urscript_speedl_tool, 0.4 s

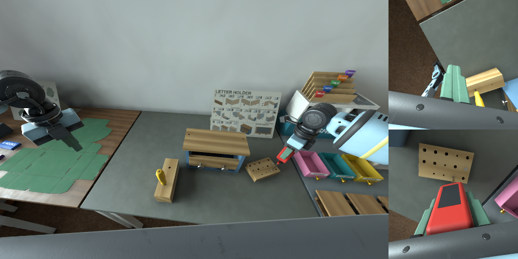R 405 473 333, 0 100 0, 76 0 65, 42. L -395 348 270, 0 100 -1, 69 1 73, 0. Base. Head -3 45. Camera 1424, 0 70 71, 100 0 0

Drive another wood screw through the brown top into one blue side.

speedl(in_tool([-0.001, 0.000, -0.054, 0.00, 0.00, 0.00]), a=5) # right
rq_move(181) # right
speedl(in_tool([0.000, 0.000, 0.000, 0.00, 0.00, 0.00]), a=5) # left
rq_move(255) # left
set_base([0.000, 0.000, 0.000])
set_head([0.00, 0.00])
